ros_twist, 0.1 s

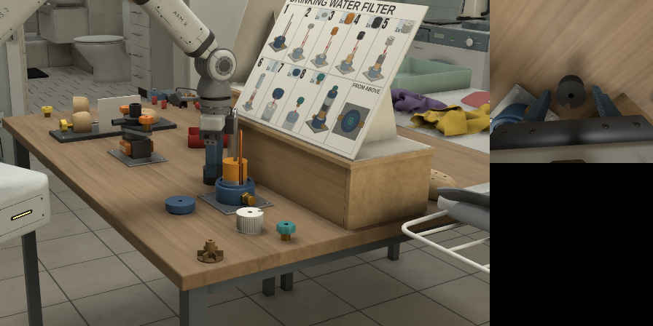R 319 514 36, -1 -1 -100, -40 91 0, 69. Base. Camera 1132 -684 496, -50 81 -30, 85 53 1

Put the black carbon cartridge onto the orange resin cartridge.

twist: {linear: {x: 0.000, y: 0.000, z: -0.007}, angular: {x: 0.00, y: 0.00, z: 0.00}}
gripper: {position: 0.037}
cmd_vel: {linear: {x: 0.000, y: 0.000}, angular: {z: 0.00}}
